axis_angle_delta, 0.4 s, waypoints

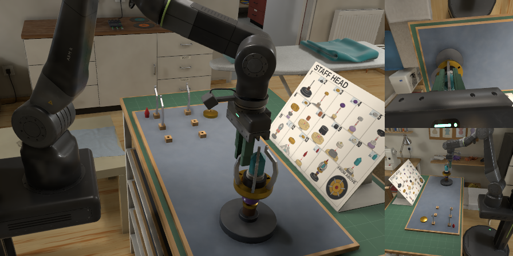R 475 -300 1080, 0 0 -100, -2 100 0, 18. Base. Camera 146 -908 1539, 28 82 -50, 95 -30 4

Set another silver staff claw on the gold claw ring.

position: 0.0 0.0 0.5; rotation: -0.57 -0.82 -0.02 0.1
base: 0.0 0.0 0.0
